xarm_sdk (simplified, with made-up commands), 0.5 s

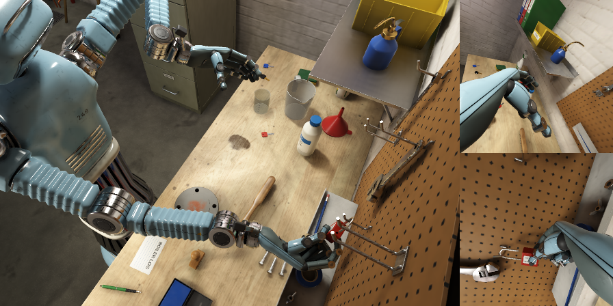R 821 45 1304, 44 82 35, 89 -36 -28, 0, tips 18 70 126, 17 105 128, 7 69 78, -10 65 57, -22 63 51. L 441 335 1362, 83 -43 -35, -35 -90 28, 108, tips 16 -23 126, 25 -155 127, 7 -155 127, -11 -156 122, -28 -156 103. Camera 729 -253 2012, -26 47 -85, 88 48 0
right.set_servo_cartesian([821.1, 45.3, 1304.2, -37.8, -63.3, -77.3])
right.set_gripper_position(0)
right.move_thumb(17.6, 70.3, 126.3)
right.move_index(17.0, 104.8, 127.7)
right.move_middle(6.9, 68.6, 78.3)
right.move_ring(-9.6, 64.6, 57.3)
right.move_little(-22.1, 62.9, 51.1)
left.set_servo_cartesian([440.9, 334.5, 1362.3, 141.1, -63.6, 14.7])
left.set_gripper_position(850)
left.move_thumb(16.1, -22.9, 126.3)
left.move_index(24.9, -155.3, 127.3)
left.move_middle(6.5, -155.1, 127.3)
left.move_ring(-11.3, -155.9, 122.4)
left.move_little(-28.0, -155.7, 103.1)

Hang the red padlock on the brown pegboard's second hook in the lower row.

right.set_servo_cartesian([820.6, 45.1, 1299.8, -38.2, -63.3, -77.1])
right.move_thumb(17.6, 68.9, 126.3)
right.move_index(17.1, 105.7, 127.7)
right.move_middle(6.8, 67.6, 78.3)
right.move_ring(-10.2, 64.3, 57.7)
right.move_little(-21.5, 62.9, 51.0)
left.set_servo_cartesian([440.7, 334.4, 1362.5, 141.0, -63.6, 14.8])
